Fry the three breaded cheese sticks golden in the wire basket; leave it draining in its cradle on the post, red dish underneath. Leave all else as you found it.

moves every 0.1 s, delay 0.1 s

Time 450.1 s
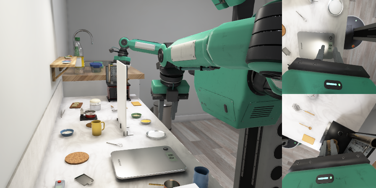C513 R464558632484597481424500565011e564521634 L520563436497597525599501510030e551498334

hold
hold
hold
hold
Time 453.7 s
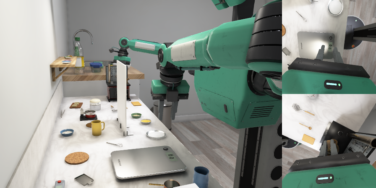C513 R464558632484597481424500565011e564521634 L520563436497597525599501510030e551498334

hold
hold
hold
hold
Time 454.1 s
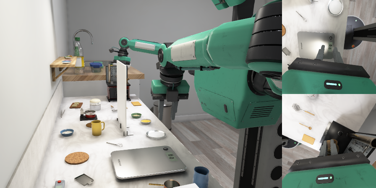C513 R464558632484597481424500565011e564521634 L520563436497597525599501510030e551498334

hold
hold
hold
hold
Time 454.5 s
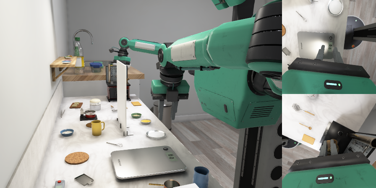C513 R464558632484597481424500565011e564521634 L520563436497597525599501510030e551498334

hold
hold
hold
hold
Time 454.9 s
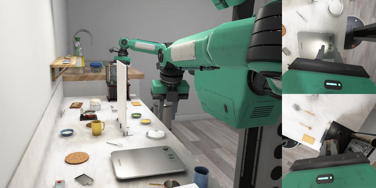C513 R464558632484597481424500565011e564521634 L520563436497597525599501510030e551498334

hold
hold
hold
hold
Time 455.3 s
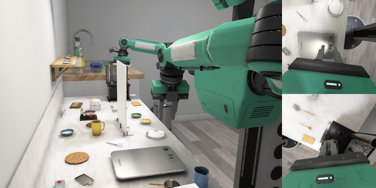C513 R464558632484597481424500565011e564521634 L520563436497597525599501510030e551498334

hold
hold
hold
hold
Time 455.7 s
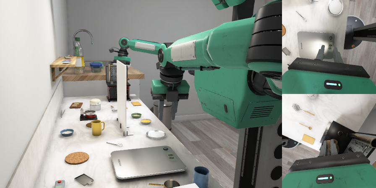C513 R464558632484597481424500565011e564521634 L520563436497597525599501510030e551498334

hold
hold
hold
hold
